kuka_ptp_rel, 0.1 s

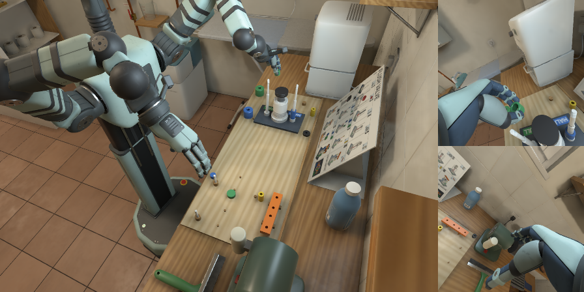R joints 153 28 54 89 67 -23 -31, 537 -188 418, 0 0 -100, 100 0 0, 81, tips 13 -10 103, 18 89 104, 3 90 105, -11 90 102. L joints 148 30 22 114 84 -10 86, 430 430 244, 33 17 -93, 44 -90 -1, 14, tips 12 -23 104, 20 -49 105, 5 -51 105, -9 -36 47. Torso joints 828. Base. Camera 852 -433 883, -45 49 -75, 80 59 -9

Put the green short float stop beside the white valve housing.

R: PTP_REL {A1 0.01, A2 -0.03, A3 0.00, A4 -0.05, A5 0.01, A6 -0.04, A7 -0.02}
L: PTP_REL {A1 -0.31, A2 -2.27, A3 -0.54, A4 -0.96, A5 0.05, A6 -3.85, A7 2.85}
L: GRIP(0.1)
